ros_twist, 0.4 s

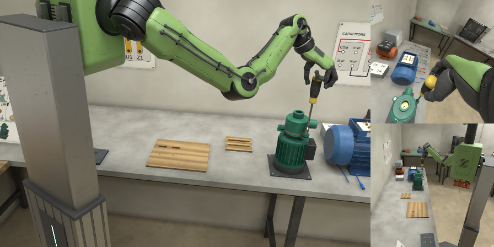R 601 -498 385, 21 5 -98, 23 -97 0, 45, tips 15 17 124, 23 77 125, 6 77 125, -10 40 66. Base. Camera -530 -760 767, 72 52 -46, 60 -80 2

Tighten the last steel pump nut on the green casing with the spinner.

twist: {linear: {x: 0.000, y: 0.000, z: 0.000}, angular: {x: 0.00, y: 0.00, z: 0.00}}
gripper: {position: 0.031}
thumb: {thumb_x: 0.000, thumb_y: 0.011, thumb_z: 0.000}
index: {index_x: 0.000, index_y: -0.016, index_z: 0.000}
middle: {middle_x: 0.000, middle_y: -0.017, middle_z: 0.000}
ring: {ring_x: 0.000, ring_y: 0.000, ring_z: 0.000}
cmd_vel: {linear: {x: 0.000, y: 0.000}, angular: {z: 0.000}}
